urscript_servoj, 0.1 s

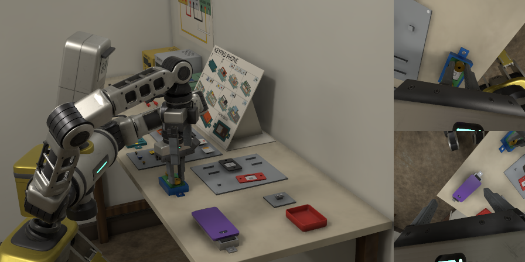R joints 153 21 -121 79 -34 102 -133, 386 -117 235, 0 0 -100, 0 100 0, 110. L joints 102 39 -73 127 113 -103 -131, 296 118 41, 0 0 -100, -68 -74 0, 23. Torso joints 221. Base. Camera 812 -1578 873, -24 90 -36, 97 24 -5
servoj([2.6725, 0.3660, -2.1098, 1.3720, -0.5991, 1.7770, -2.3214]) # right
rq_move(0) # right
servoj([1.7838, 0.6892, -1.2794, 2.2160, 1.9685, -1.8036, -2.2881]) # left
rq_move(201) # left
set_torso([0.221])
set_base([0.000, 0.000, 0.0000])

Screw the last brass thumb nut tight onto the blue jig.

servoj([2.6721, 0.3667, -2.1101, 1.3748, -0.5995, 1.7749, -2.3206]) # right
servoj([1.7497, 0.6807, -1.2438, 2.2165, 1.9570, -1.8295, -2.6468]) # left
rq_move(255) # left
set_base([0.000, 0.000, 0.0001])
